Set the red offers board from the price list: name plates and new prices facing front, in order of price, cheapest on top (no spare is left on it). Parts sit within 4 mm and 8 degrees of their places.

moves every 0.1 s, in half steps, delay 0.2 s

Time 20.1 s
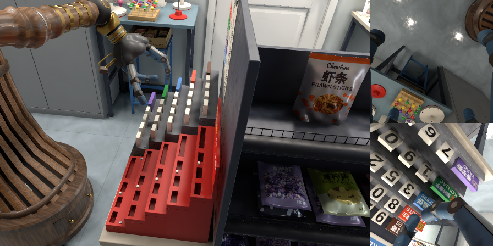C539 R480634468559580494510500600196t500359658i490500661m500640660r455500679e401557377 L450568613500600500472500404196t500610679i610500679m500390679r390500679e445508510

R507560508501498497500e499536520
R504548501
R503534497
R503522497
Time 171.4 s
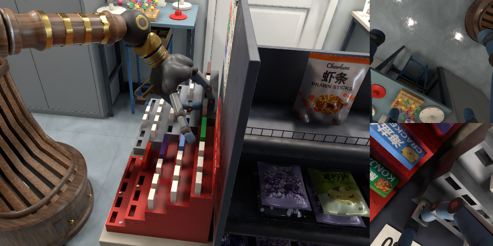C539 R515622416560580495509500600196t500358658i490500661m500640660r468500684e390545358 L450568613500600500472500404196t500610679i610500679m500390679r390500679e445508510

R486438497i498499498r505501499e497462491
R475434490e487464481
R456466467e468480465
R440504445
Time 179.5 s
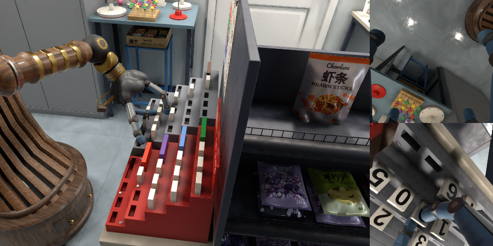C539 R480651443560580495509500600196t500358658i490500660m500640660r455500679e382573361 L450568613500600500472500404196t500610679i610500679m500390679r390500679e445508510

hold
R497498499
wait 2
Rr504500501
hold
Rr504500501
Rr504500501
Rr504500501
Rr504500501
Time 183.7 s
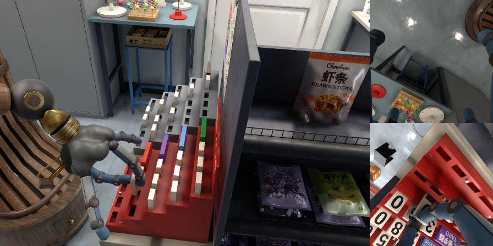C539 R473643362560580495509499600196t500358658i489500659m500640660r469501685e339554327 L450568613500600500472500404196t500610679i610500679m500390679r390500679e445508510

hold
R498498501
hold
hold
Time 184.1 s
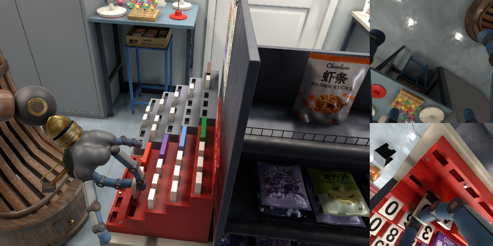C539 R473645362560580495509500600196t500358658i489500659m500640660r469501685e339555327 L450568613500600500472500404196t500610679i610500679m500390679r390500679e445508510

hold
R499496503
R499496504
hold
hold
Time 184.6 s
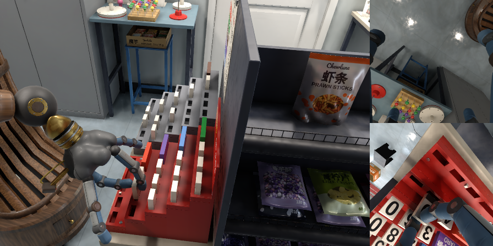C539 R473645362560580495509500600196t500358658i489500659m500640660r469501685e339555327 L450568613500600500472500404196t500610679i610500679m500390679r390500679e445508510

hold
R496498501497500503500
R496498501494500506500
R499498503496500506500
R499502504
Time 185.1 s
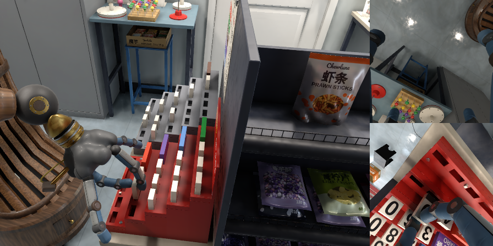C539 R473645362558581493509502600196t500358658i489500659m500640660r469501685e341554328 L450568613500600500472500404196t500610679i610500679m500390679r390500679e445508510

R499504503
R498508501
R498510501
R498512501
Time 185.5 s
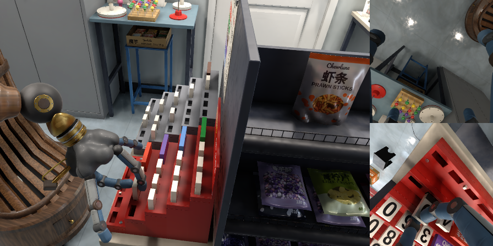C539 R473647362557582493509503600196t500358658i489500659m500640660r469501685e342554328 L450568613500600500472500404196t500610679i610500679m500390679r390500679e445508510

R498512501e510506505
R498510501e512502504
R499504503
hold
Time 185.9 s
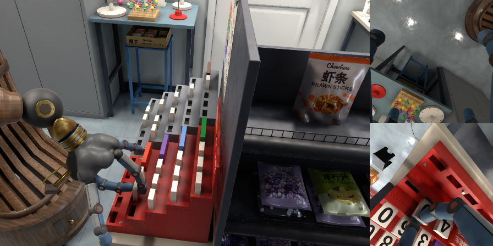C539 R473650362557582493509503600196t500358658i489500659m500640660r469501685e342555328 L450568613500600500472500404196t500610679i610500679m500390679r390500679e444508510

hold
hold
Ri500500501r496500500
Ri501500501
Rr496500500
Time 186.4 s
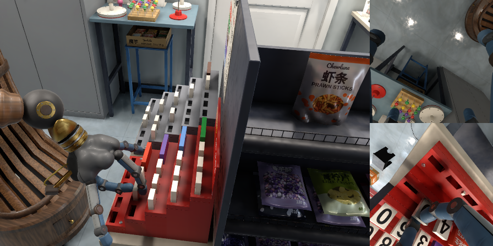C539 R473650362557582493509503600196t500358658i488500659m500640660r468501685e342555328 L450568613500600500472500404196t500610679i610500679m500390679r390500679e444508510

Rr496500500
R498498501r496500500
Rr496500500
Rr496499500
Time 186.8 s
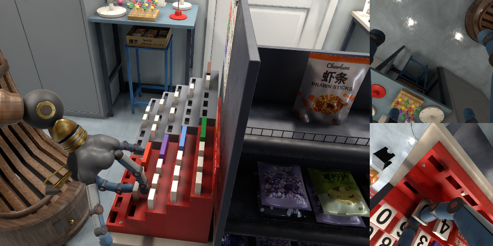C539 R473650362557582493509503600196t500358658i489500660m500640660r464501685e342555328 L450568613500600500472500404196t500610679i610500679m500390679r390500679e444508510

Rr496499499
Rr496500499
Rr496500499
Rr496500499
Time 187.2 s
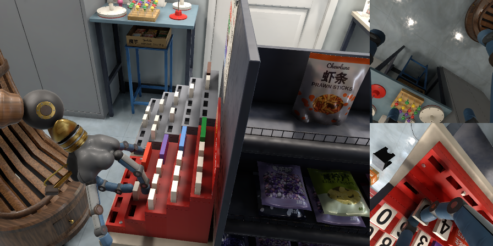C539 R473650362557582493509503600196t500358658i489500660m500640660r459500684e342555328 L450568613500600500472500404196t500610679i610500679m500390679r390500679e444508510

Rr496500499
R497496503r496500499
R494488502r496500499
R492476501r496500499
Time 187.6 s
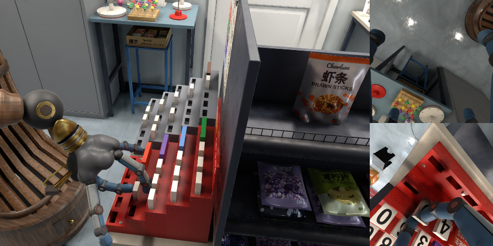C539 R473650362557582493509503600196t500358658i489500660m500640660r455500683e342555328 L450568613500600500472500404196t500610679i610500679m500390679r390500679e444508510

R490460502r498500499
R490448508r500500499
R495446532r502500498
R500454558
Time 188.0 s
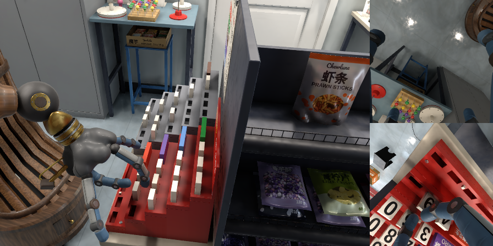C539 R471642363557582493509503600196t500358658i489500660m500640660r452500681e340551327 L450568613500600500472500404196t500610679i610500679m500390679r390500679e444508510

R504474582501500497500r502500498
R508490597r502500499e546522521
R508500604e555526527
R508502604501500497500e556530531
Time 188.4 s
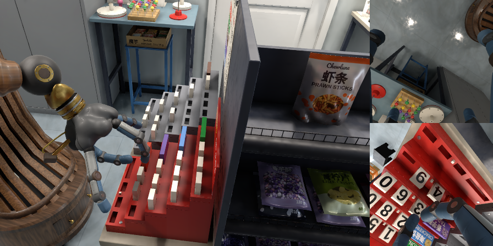C539 R472636379558581493509502600196t500358658i489500660m500640660r454500679e346552329 L450568613500600500472500404196t500610679i610500679m500390679r390500679e444508510

R508502604
R508500604
R507498602501500497500
R507504600
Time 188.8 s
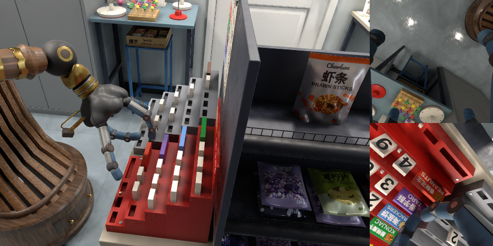C539 R474636399559580494509501600196t500358658i489500660m500640660r455500679e355556334 L450568613500600500472500404196t500610679i610500679m500390679r390500679e445508510

R508524580e549532542
R510544556e536534536
R508552527e518534525
R505550509e504530516
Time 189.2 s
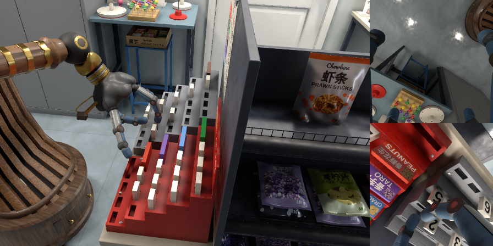C539 R477642419560580494509501600196t500358658i489500660m500640660r455500679e368565345 L450568613500600500472500404196t500610679i610500679m500390679r390500679e445508510

R504534499501500497500e499522509
R502522499
R501510497
R500502500
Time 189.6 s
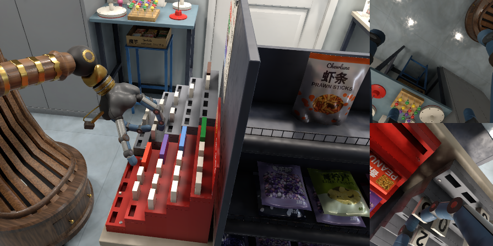C539 R478650420560580494509500600196t500358658i489500660m500640660r455500679e369570347 L450568613500600500472500404196t500610679i610500679m500390679r390500679e444508510

hold
hold
Rr504500501
hold
Rr504500501
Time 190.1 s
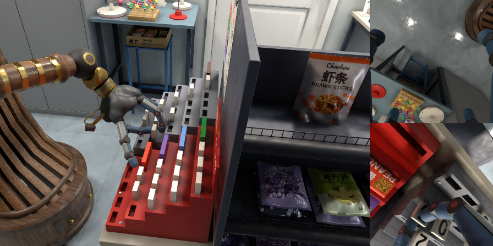C539 R478651420560580494509500600196t500358658i489500660m500640660r455500679e369570347 L450568613500600500472500404196t500610679i610500679m500390679r390500679e444508510

Rr504500501
Rr504500501
Rr504500501
Rr504500500
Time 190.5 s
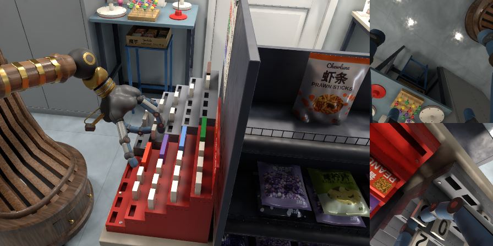C539 R478651420560580494509500600196t500358658i489500660m500640660r460500681e369570347 L450568613500600500472500404196t500610679i610500679m500390679r390500679e444508510

Rr504500500
Rr504500500
Rr504500500
Rr504500500
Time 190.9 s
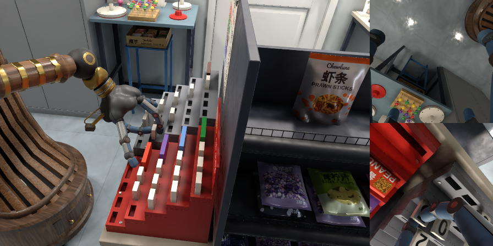C539 R478651420560580494509500600196t500358658i489500660m500640660r465500681e369570347 L450568613500600500472500404196t500610679i610500679m500390679r390500679e444508510

Ri500501500r504500500
Rr504500500
Ri501501501r504500500
Rr504500500
R497500499r504500500
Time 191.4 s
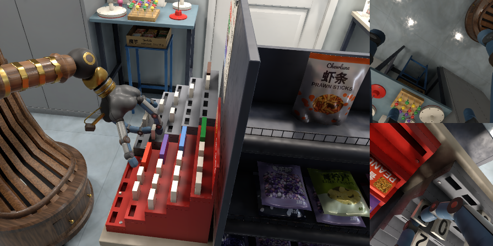C539 R478651420560579494509500600196t500358658i490500660m500640660r468500683e369570347 L450568613500600500472500404196t500610679i610500679m500390679r390500679e444508510

Ri500501500r504500500
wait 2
R498490501
R496478501
R496462501
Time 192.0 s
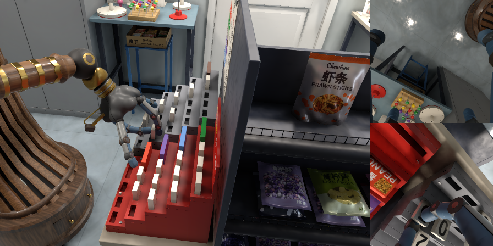C539 R478651419560580494509500600196t500358658i490501661m500640660r469500684e368570347 L450568613500600500472500404196t500610679i610500679m500390679r390500679e444508510

R493448498
R489432493
R485426482
R485446446e470454464
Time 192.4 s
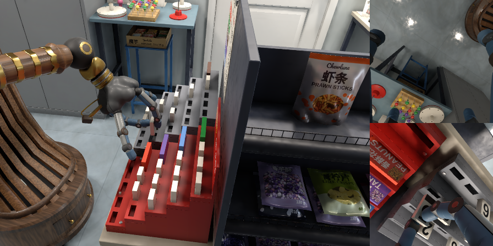C539 R477642419560579494509500600196t500358658i491501661m500640660r469500684e368567345 L450568613500600500472500404196t500610679i610500679m500390679r390500679e444508510

R487474413e450460456
R487492394
R487496390
R488498392
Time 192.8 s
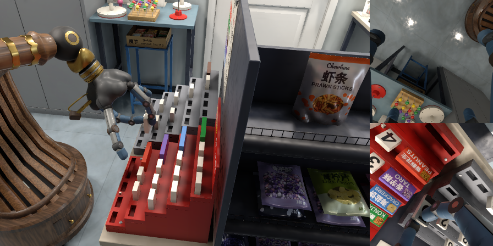C539 R475632406560579494509500600196t500358658i491501661m500640660r469500684e362558338 L450568613500600500472500404196t500610679i610500679m500390679r390500679e445508510

R489498393
R487498394e450468474
R487498394
R489496393
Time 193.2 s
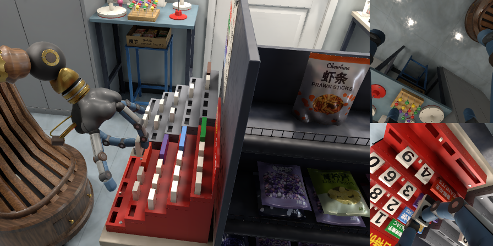C539 R472632382560579494509500600196t500358658i491501661m500640660r469500684e347553330 L450568613500600500472500404196t500610679i610500679m500390679r390500679e445508510

R489500395
R492514409
R498530430
R505544460
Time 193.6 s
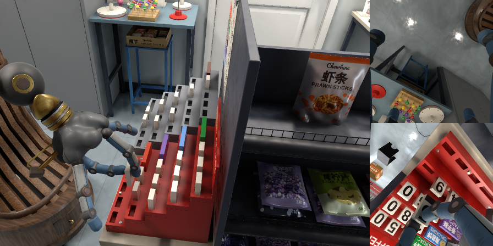C539 R470633356560580495509500600196t500358658i491501661m500640660r469500684e334546324 L450568613500600500472500404196t500610679i610500679m500390679r390500679e445508510

R509550488
R505540502
R501526504
R499512503
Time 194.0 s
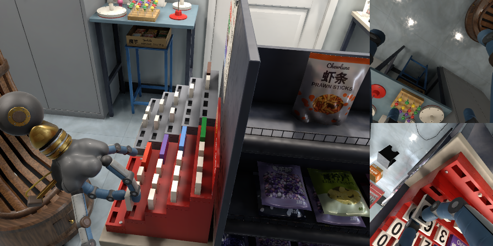C539 R472644351560580495509500600196t500358658i491501661m500640660r469500684e335552325 L450568613500600500472500404196t500610679i610500679m500390679r390500679e445508510

hold
hold
hold
hold
hold
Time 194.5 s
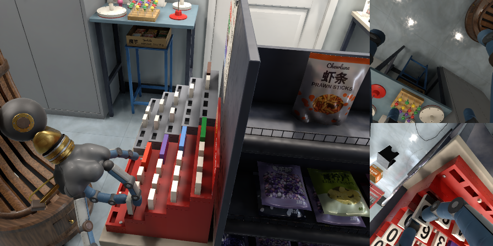C539 R472645351560580494509500600196t500358658i491501661m500640660r469500684e335553326 L450568613500600500472500404196t500610679i610500679m500390679r390500679e445508510

R499496503
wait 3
R499502503503500503500e518486502
R498506501505500507500e522482503
R498506501e516492503
R499508503
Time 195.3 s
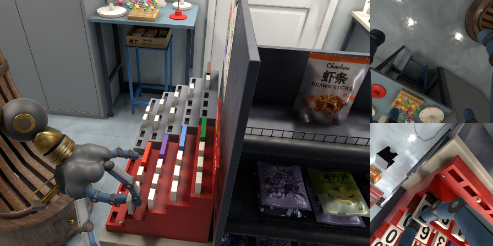C539 R472646351558581496509498600196t500358658i491501661m500640660r469500684e337551326 L450568613500600500472500404196t500610679i610500679m500390679r390500679e445508510

R499510503
R499512503
R499512503
R499510503
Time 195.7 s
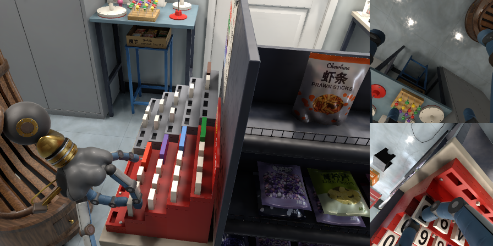C539 R472649351558581496509498600196t500358658i491501661m500640660r469500684e337553326 L450568613500600500472500404196t500610679i610500679m500390679r390500679e445508510

R497506503
hold
R498498501
hold
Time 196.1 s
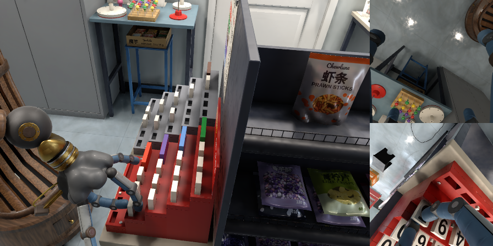C539 R472651351558581496509498600196t500358658i491501661m500640660r469500684e337554327 L450568613500600500472500404196t500610679i610500679m500390679r390500679e445508510

Ri499498499r496500500
hold
Ri498497499r496500500
Ri499499500r496500500
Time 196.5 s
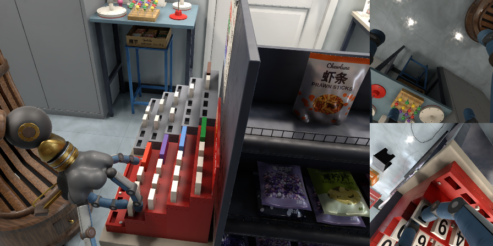C539 R472651351558581496509498600196t500358658i490500661m500640660r467500684e338554327 L450568613500600500472500404196t500610679i610500679m500390679r390500679e445508510

Ri500501500r496500500
Rr496500499
Rr496500499
Rr496500499
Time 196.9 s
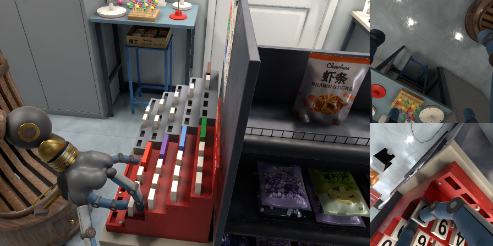C539 R472651351558581496509498600196t500358658i489499660m500640660r463500684e338554327 L450568613500600500472500404196t500610679i610500679m500390679r390500679e445508510

Rr496500499
Rr496500499
Rr496500499
Rr496500499
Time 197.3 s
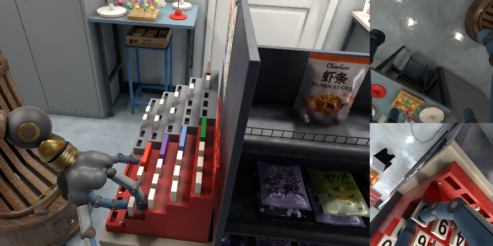C539 R472651351558581496509498600196t500358658i489500660m500640660r458500682e338554327 L450568613500600500472500404196t500610679i610500679m500390679r390500679e445508510

Rr496500499
R497496503r498500499
R494486502r500500499
R492474503r501500498
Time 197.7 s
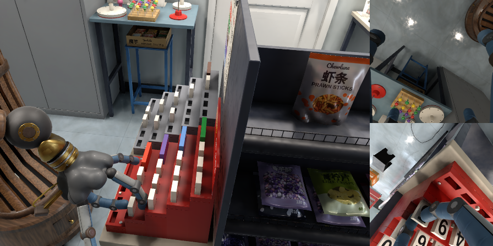C539 R472651351558581496509498600196t500358658i489500660m500640660r453500681e337554327 L450568613500600500472500404196t500610679i610500679m500390679r390500679e445508510

R491458503r501500498
R493444509r501500499
R503440531
R516444556
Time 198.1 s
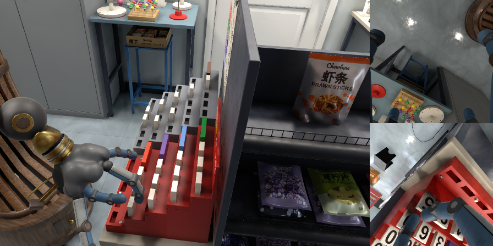C539 R470642352558581496509498600196t500358658i489500660m500640660r455500679e335549325 L450568613500600500472500404196t500610679i610500679m500390679r390500679e445508510

R528458577e552486513
R536470593e565498521
R538476597499500498500e569506526
R537476597
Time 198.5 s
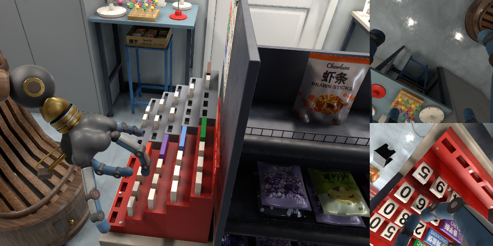C539 R476633367558581496509498600196t500358658i489500660m500640660r455500679e344546327 L450568613500600500472500404196t500610679i610500679m500390679r390500679e445508510

R536476598
R536476598
R538476597e576498540
R538476597497498499500
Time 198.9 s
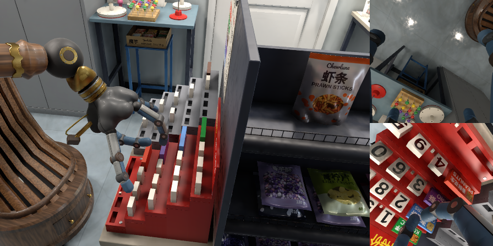C539 R484628388559581496509498600196t500358658i489500660m500640660r455500679e359548334 L450568613500600500472500404196t500610679i610500679m500390679r390500679e445508510

R539476596
R537476595499500498500
R535476596e574500558
R537476595e573492561
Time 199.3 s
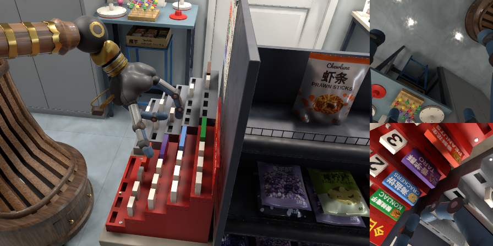C539 R493623409559581495509499600196t500358658i489500660m500640660r455500679e375547344 L450568613500600500472500404196t500610679i610500679m500390679r390500679e445508510

R537476595
R535476596
R535476596499500498500
R536478593e561492574
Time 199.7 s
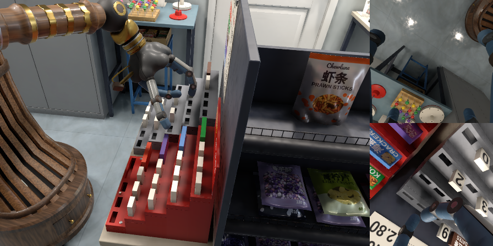C539 R502619430559581495509499600196t500358658i489500660m500640660r455500679e390546357 L450568613500600500472500404196t500610679i610500679m500390679r390500679e444508510

R536476593e561488580
R535474596e555492582
R535476596499500498500e550496584
R535480591e547496587
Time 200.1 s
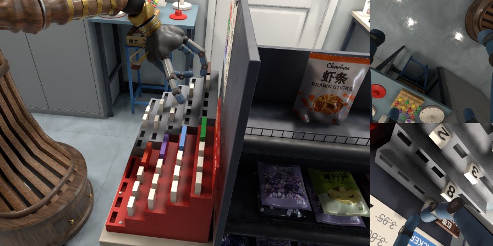C539 R510614451559580495509500600196t500358658i489500660m500640660r455500679e403544374 L450568613500600500472500404196t500610679i610500679m500390679r390500679e444508510

R533500578e538508582
R528524558e527518569
R517542528
R506548506
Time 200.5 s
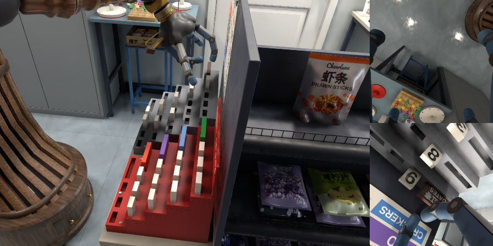C539 R518614468559580494509500600196t500358658i489500660m500640660r455500679e411544391 L450568614500600500472500404196t500610679i610500679m500390679r390500679e444508510

R502540495
R502524495
R499512498
hold
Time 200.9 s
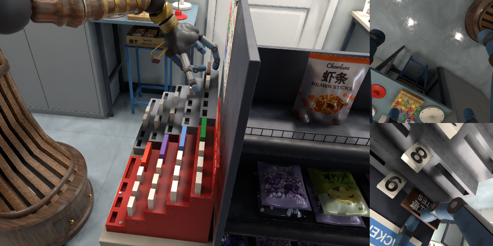C539 R520623469560580494509500600196t500358658i489500660m500640660r455500679e411549394 L450568613500600500472500404196t500610679i610500679m500390679r390500679e444508510

hold
hold
hold
hold
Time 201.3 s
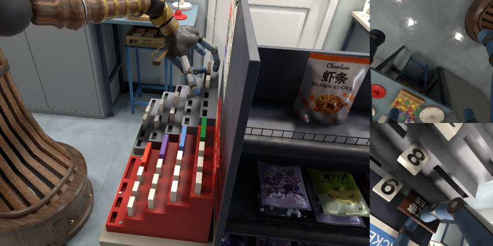C539 R520624469560580495509500600196t500358658i489500660m500640660r455500679e411550394 L450568613500600500472500404196t500610679i610500679m500390679r390500679e444508510

R499498496
R498498494
hold
hold
hold
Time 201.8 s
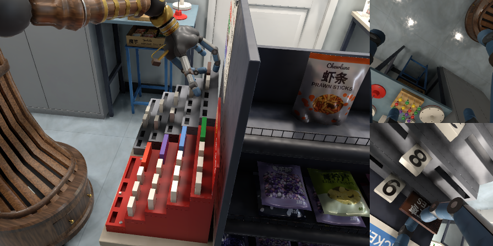C539 R520624469560580495509500600196t500358658i489500660m500640660r455500679e411550394 L450568613500600500472500404196t500610679i610500679m500390679r390500679e444508510

Rr504500501
hold
Rr504500501
Rr504500501
Rr504500501
Rr504500501
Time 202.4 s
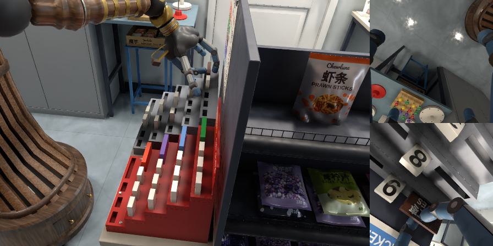C539 R520624469560580494509500600196t500358658i489500660m500640660r460500680e411550394 L450568613500600500472500404196t500610679i610500679m500390679r390500679e444508510

Rr504500500
Rr504500500
Rr504500500
Rr504500500
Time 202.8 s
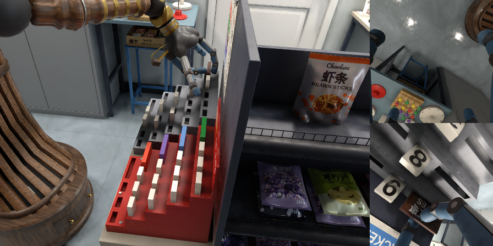C539 R520624469560580494509500600196t500358658i489500660m500640660r464500681e411550394 L450568613500600500472500404196t500610679i610500679m500390679r390500679e444508510

Rr504500500
Rr504500500
R496496499i501500501
R496488499r504499500
R497478499i500501501r504499500
R495462498i499501499r504499500
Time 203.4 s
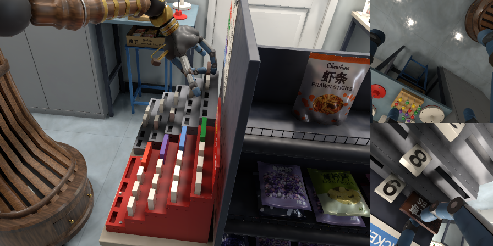C539 R520623469560580494509500600196t500358658i490500661m500640660r467500682e411549393 L450568613500600500472500404196t500610679i610500679m500390679r390500679e444508510

R491450499i497501498e502472495
R483436495e503462490
R476432486
R460464459
